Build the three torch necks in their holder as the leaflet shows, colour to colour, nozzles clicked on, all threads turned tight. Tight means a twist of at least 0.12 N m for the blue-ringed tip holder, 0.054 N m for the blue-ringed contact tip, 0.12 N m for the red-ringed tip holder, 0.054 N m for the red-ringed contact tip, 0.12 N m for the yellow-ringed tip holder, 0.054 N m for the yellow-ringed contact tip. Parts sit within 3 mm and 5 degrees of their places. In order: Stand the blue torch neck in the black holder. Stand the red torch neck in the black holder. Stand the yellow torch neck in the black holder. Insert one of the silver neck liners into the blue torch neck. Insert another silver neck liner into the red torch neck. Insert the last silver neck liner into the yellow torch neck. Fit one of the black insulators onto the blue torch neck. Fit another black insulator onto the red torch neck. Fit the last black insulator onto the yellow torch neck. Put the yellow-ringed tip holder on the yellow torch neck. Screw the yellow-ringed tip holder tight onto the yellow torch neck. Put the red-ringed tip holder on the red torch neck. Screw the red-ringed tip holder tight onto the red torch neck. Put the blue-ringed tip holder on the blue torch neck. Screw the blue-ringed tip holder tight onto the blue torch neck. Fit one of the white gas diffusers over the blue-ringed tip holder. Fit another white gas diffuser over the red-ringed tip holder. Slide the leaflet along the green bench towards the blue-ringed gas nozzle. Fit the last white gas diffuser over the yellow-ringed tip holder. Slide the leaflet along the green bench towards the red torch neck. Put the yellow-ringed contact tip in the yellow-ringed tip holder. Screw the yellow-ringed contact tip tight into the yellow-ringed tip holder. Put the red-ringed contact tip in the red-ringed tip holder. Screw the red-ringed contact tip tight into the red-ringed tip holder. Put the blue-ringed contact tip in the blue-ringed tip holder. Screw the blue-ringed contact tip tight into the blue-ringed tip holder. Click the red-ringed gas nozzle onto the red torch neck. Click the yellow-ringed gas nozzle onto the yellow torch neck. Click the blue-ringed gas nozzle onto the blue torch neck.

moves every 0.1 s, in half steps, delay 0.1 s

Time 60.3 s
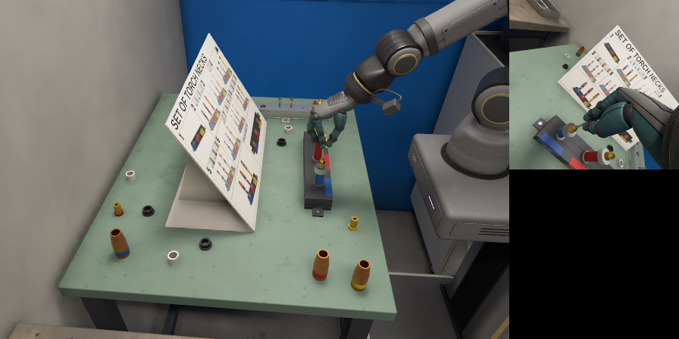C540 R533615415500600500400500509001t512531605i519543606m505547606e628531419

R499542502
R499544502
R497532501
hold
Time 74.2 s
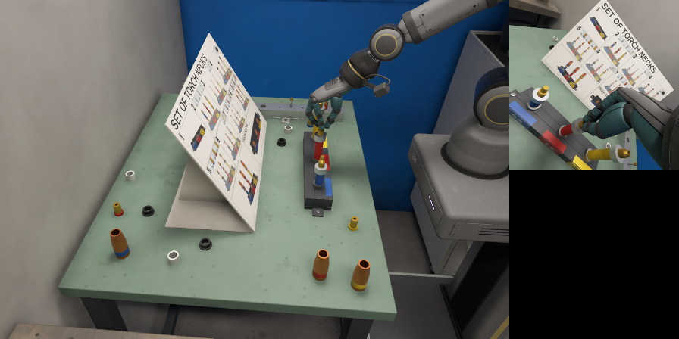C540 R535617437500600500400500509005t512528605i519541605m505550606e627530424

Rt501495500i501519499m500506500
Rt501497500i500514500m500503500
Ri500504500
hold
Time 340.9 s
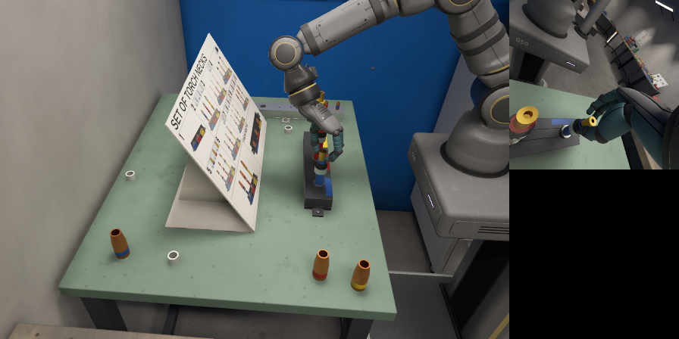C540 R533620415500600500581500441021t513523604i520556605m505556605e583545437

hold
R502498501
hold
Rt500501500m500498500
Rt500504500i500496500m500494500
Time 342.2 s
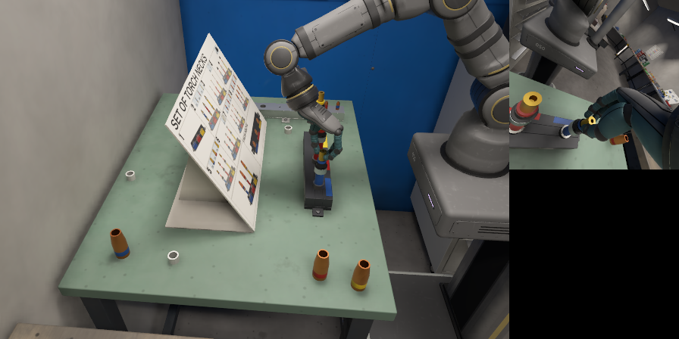C540 R533620415500600500582500442010t513525605i521547606m505550606e582546436

Rt500507498i499498498m500496498
Rt500508498
R500500500500502500500t500508498i499498499
R500500500500536500500i499497499m500496499
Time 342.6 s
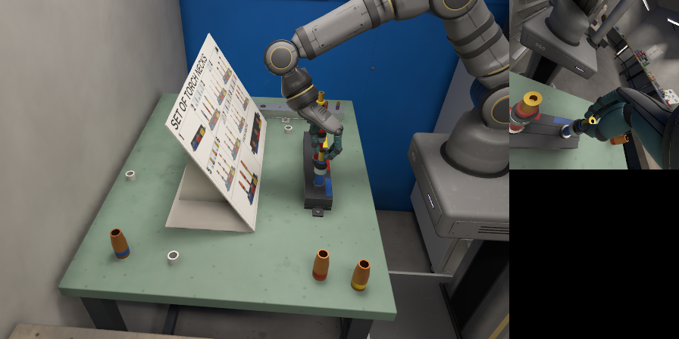C540 R533620415500600500581500442008t513528604i520547605m505549605e582546436

R502500501500580500500
R501500503500616500500
R501500503500634500500t501507498
R499500502498638499500t502508498m499494497
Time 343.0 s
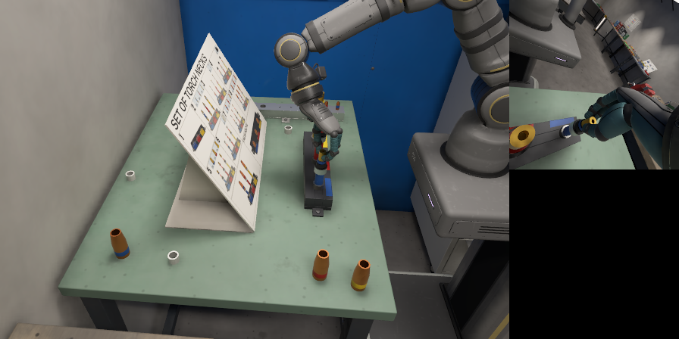C540 R533620415500600500541500409008t512528604i520546605m506550606e590540438

R499500502497640501500t502509497
R499500502499640502500t502510497i499497499
R501500503500640500500
R501500503500640500500
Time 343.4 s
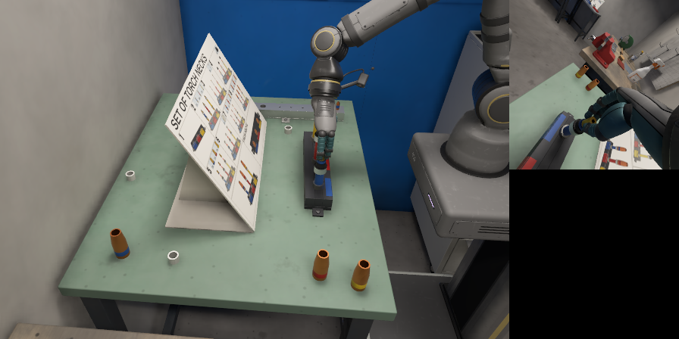C540 R533620415500600500454500411007t512528604i519546605m505549605e606533434

R501500503500638500500
R501500503500622500500
R501500503500602500500
R499500502500584500500
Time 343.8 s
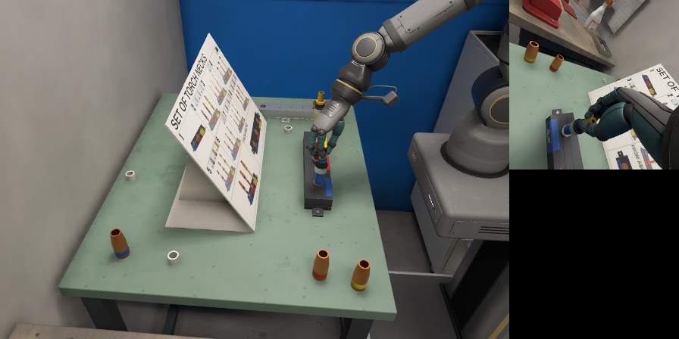C540 R534620415501600500408501460007t512529604i519546605m505550605e620530429

R497500501499576502500
R498498499499574502500e525504454
R498498499499574502500
R498498499499576502500
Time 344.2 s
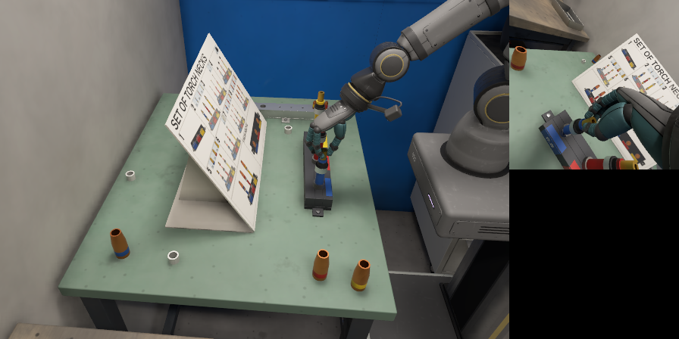C540 R533620415500600499400500501007t512529604i519546605m505550605e625530423

R498498499500584500500t501505499i500498500m500495498
R497498501500604500500e513554343
R499500502501622498500i500498499
R500506500501634498500t501507498
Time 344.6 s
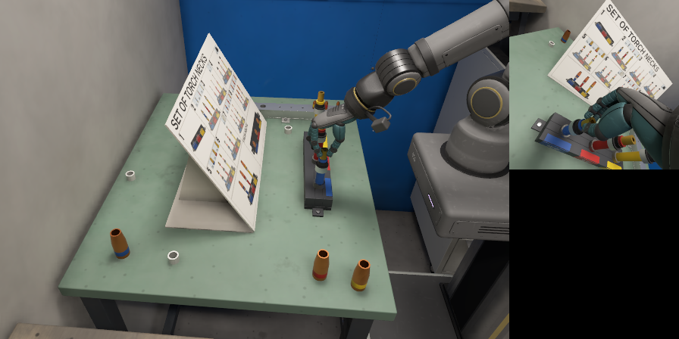C540 R533619415500600500418500557007t512528604i520546605m505549605e627537400

R500506500501638498500t501508498m500494498
R500506500500640500500t501509497m500494497
R499502502500640500500t501510497i499497499m500493497
R500502500500640500500
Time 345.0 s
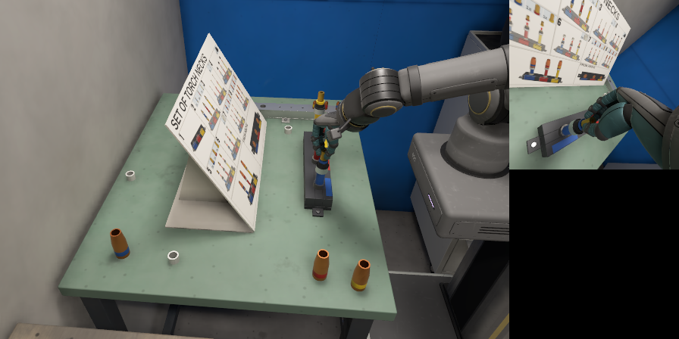C540 R533620415500600500484500599007t512529604i520546605m505549605e618555379

R499502502500640500500
R499502502498640499500
R499502502499622497500
R499500502499582497500
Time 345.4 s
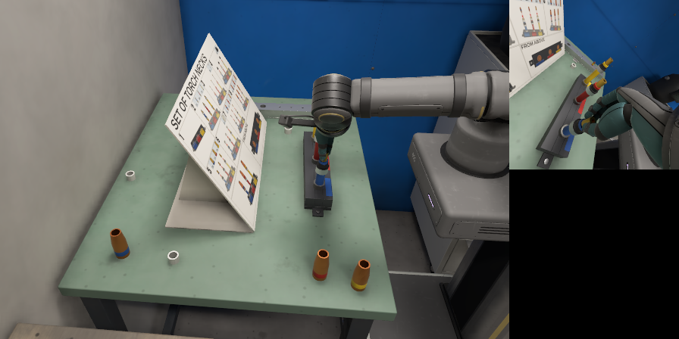C540 R533620415500600500550500587007t512529604i520546605m505549605e599566377

hold
hold
hold
hold
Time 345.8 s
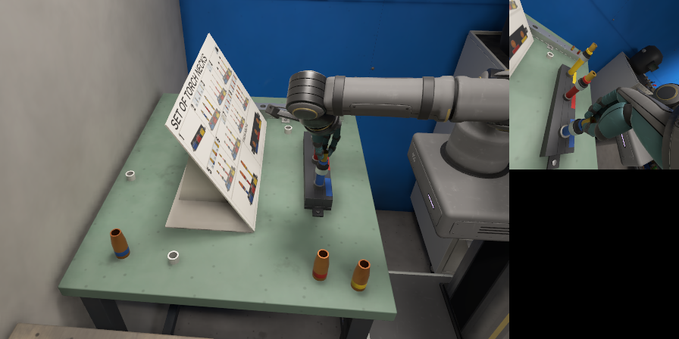C540 R533620415501600500565499576007t512529604i520546605m505549605e594568378

R499500502499456502500t501506498i500499499m500496498
R499500502497410501500t500501500i500499500m500499500e579462484
R502500501497372501500t500499500i500501500m500501500
R502498501499360502500t499498500i500501500m500502500
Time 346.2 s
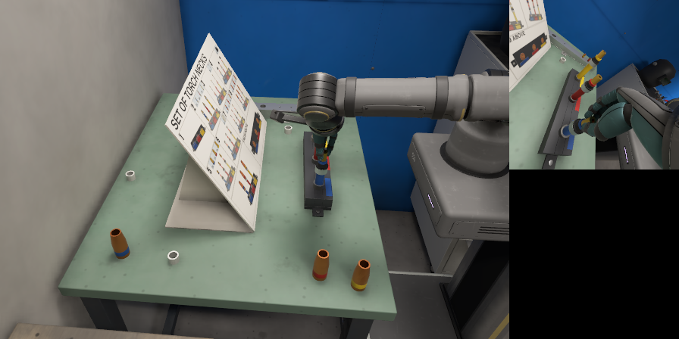C540 R533621415500600499523501597009t514527604i520547605m505550605e603564376

R502498501500358500500t499498500i500502500m500503500
R501496503502358501500t499498500i500503500m500503500
R502498501500356500500t499496500i500507500m500505500
R501498503500356500500
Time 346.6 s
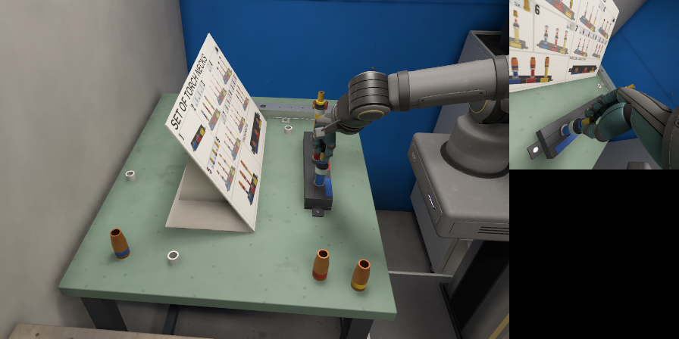C540 R533620415501600499447501585017t513524604i520552605m505555605e621551382

R502498501499356502500t500498500i500505500
R499500502499360502500
R502504501499378502500
R501506503500398500500
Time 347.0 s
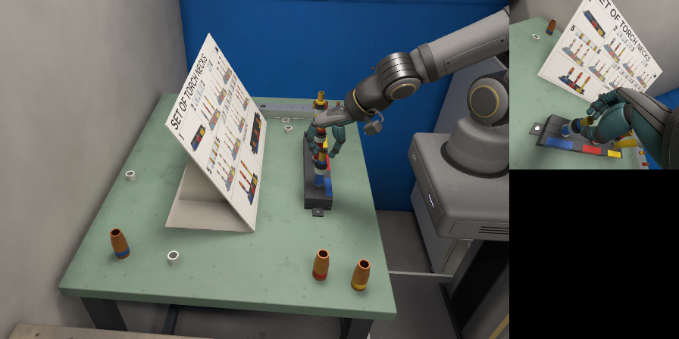C540 R533619415500600499405500531021t512523604i520556605m505556605e627534408

R501508503500414500500e481474619
R501508503501420498500
R500506504502422501500
R500502504502422501500
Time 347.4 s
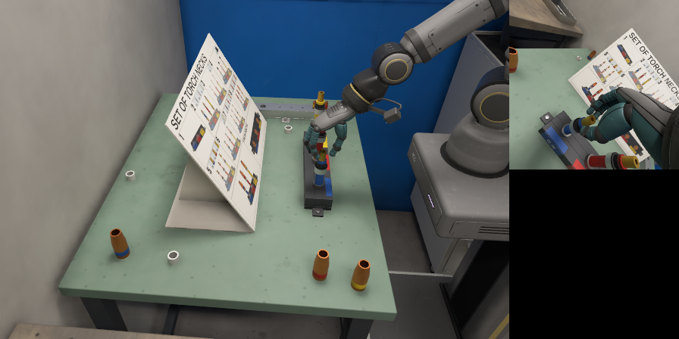C540 R534620415501600500401501483021t513522604i520556605m505556605e624530425

R496500503501418503500
R496498503499404502500
R496498503499384502500
R496498503499368502500
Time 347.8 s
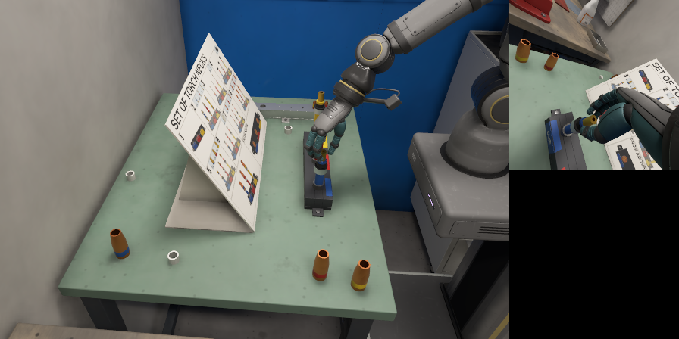C540 R534620415500600500429500429021t513522604i520556605m505556605e617531430

R496498503499362502500
R498500504500360500500
R500500504500360500500
R500500504501360498500
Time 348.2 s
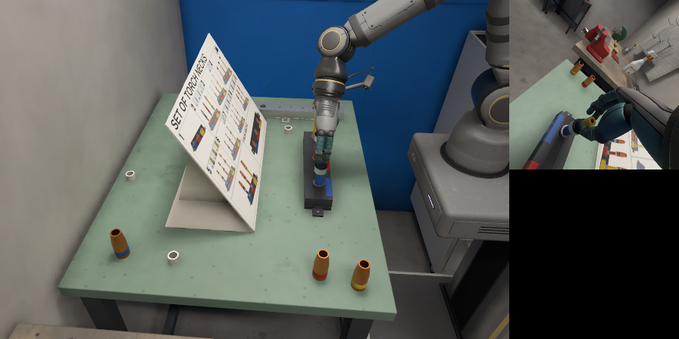C540 R533620415499600500501500400021t513522604i520556605m505556605e600535435

R499500502501360498500
R499500502501360498500
R499500502500366500500
R499500502500402500500
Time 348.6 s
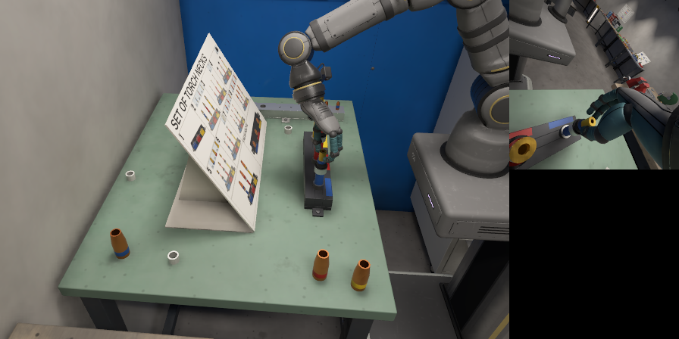C540 R533620415500600500566500425021t513523604i520556605m505556605e586543437

R499498502500444500500
R500498500
hold
hold
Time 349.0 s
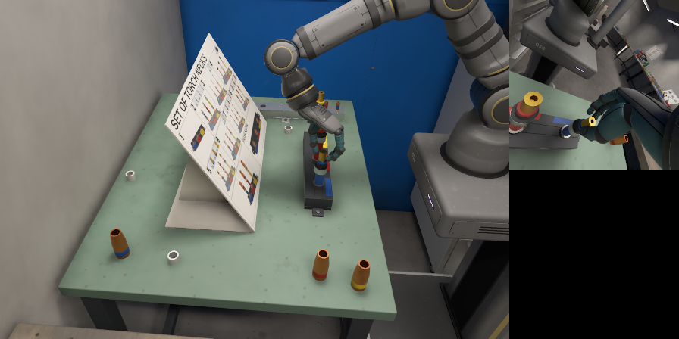C540 R533620415500600500582500443021t513523604i520556605m505556605e582546436

Rt500503500i500499500m500498500
Rt500505500i500496500m500495500
Rt500505500
Rt500505500i500496500m500495500
Rt500504500i500496500m500495500
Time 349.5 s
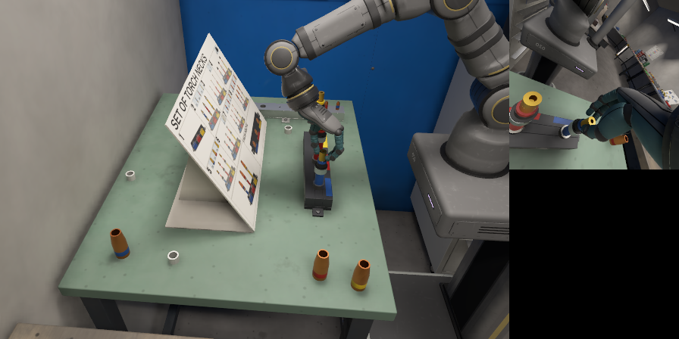C540 R533620415500600500582500443013t513527604i520552605m505552605e582545436

Rt500501500i500496500m500495500
Rt500499500i500496501m500500499
Ri500496500m500501499
Ri500495500
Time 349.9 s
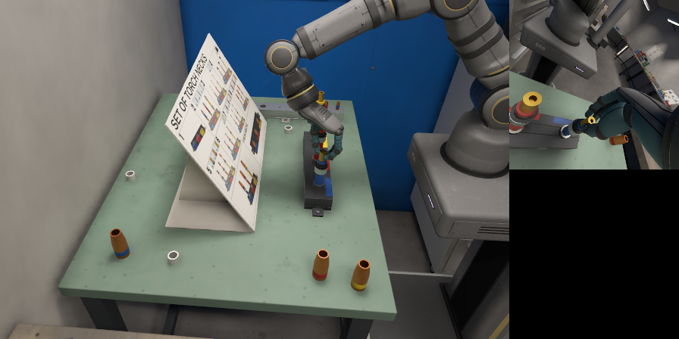C540 R533620415500600500582500443010t513526605i520548606m505550605e582545436

Rt500504499i500497499m500499500
R499500502t500507498m500497499
hold
R499500502500506500500i499498499
R500500500500542500500t501505499
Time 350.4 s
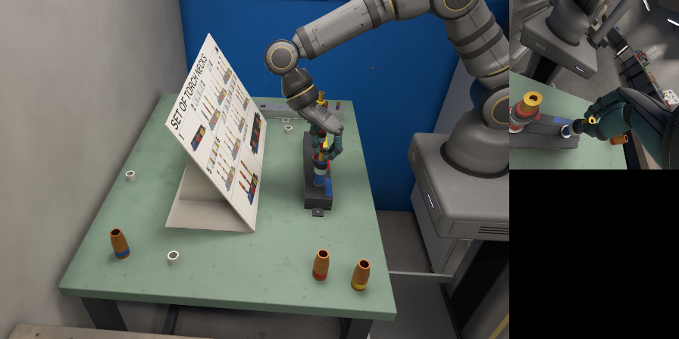C540 R533620415500600500581500441008t513528604i520547605m505550605e582546436

R502500501500586500500
R501500503500622500500
R501500503498638499500
R499500502498642499500t502506498m500497499
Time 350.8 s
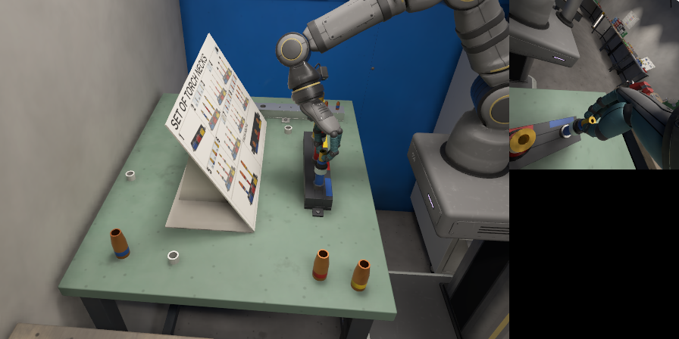C540 R533620415500600500528500404008t512528604i520546605m505550605e591540437

R499500502498642499500i499497499
R501500503500644500500t502507498
R501500503500644500500t502506499m500496499
R501500503500644500500
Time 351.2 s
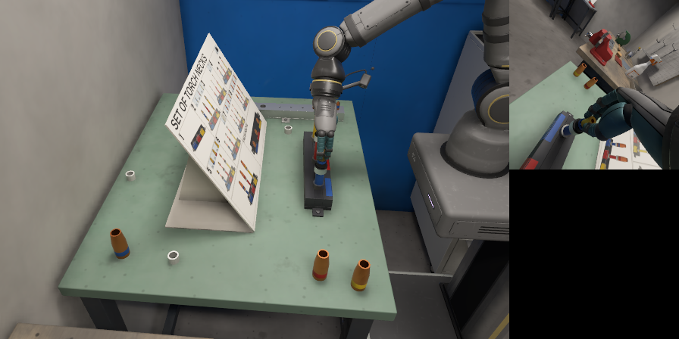C540 R533620415501600500449500414007t512528604i520546605m506550605e607532433

R501500503500640500500
R501500503500624500500
R500500500500606500500
R498500499501590503500e541500458
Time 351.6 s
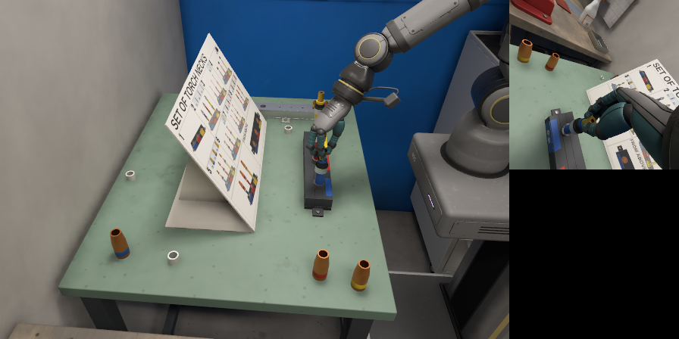C540 R534620415502600500405501468007t512528605i520546605m506550605e621530428

R496498498501584503500
R496498498501582503500
R498498499499582502500t503505499i500498500m499497499
R498500499500586500500
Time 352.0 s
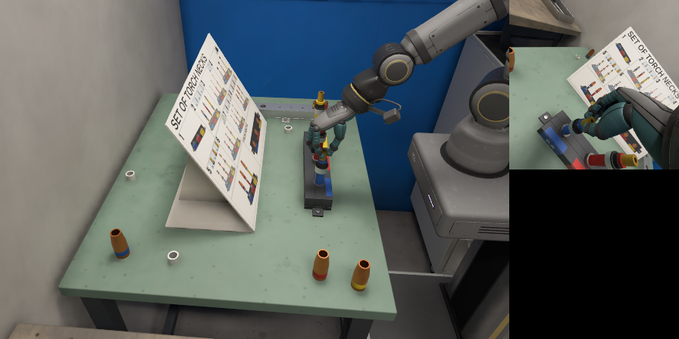C540 R533620415500600500401500514008t512528605i520547606m505550606e626531416

R499500502500604500500e514570328
R499502502501622498500i499498499
R500504500501638498500t501505499i499498499m500495498
R500506500498642499500
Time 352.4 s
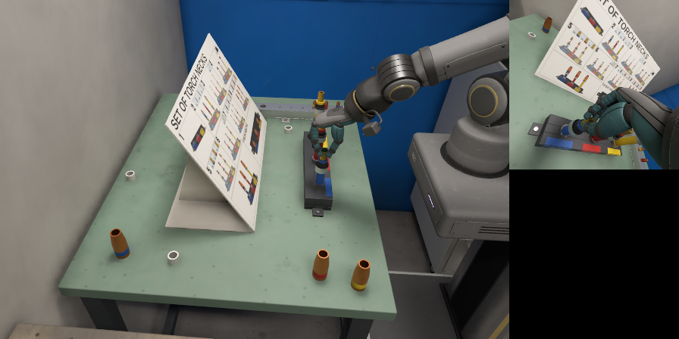C540 R533620415500600500432500574006t513529605i520545605m505551606e627545388

R500506500500644500500t501506498m500494497
R500506500500636500500
R502504501501598498500t500506498
hold
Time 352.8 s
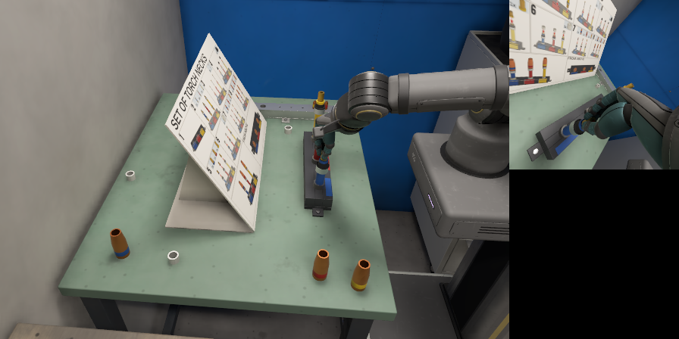C540 R533620415500600500496500600005t514530604i519544605m505551605e614562374

R502502501498518499500t500505499
hold
hold
hold
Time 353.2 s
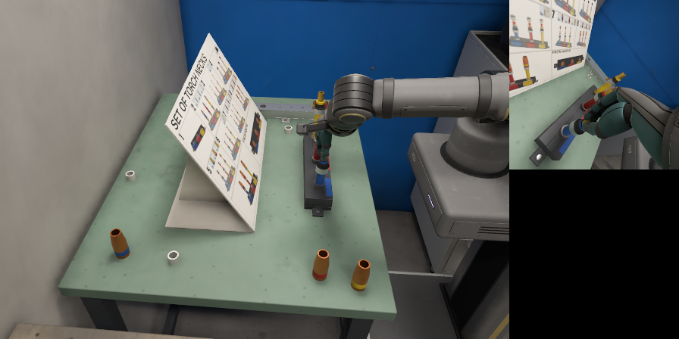C540 R533620415500600500501500600005t513530605i519544605m505551605e612564374

Re502486508
Re501462523
Re499442540
Re495430552
Re494432558
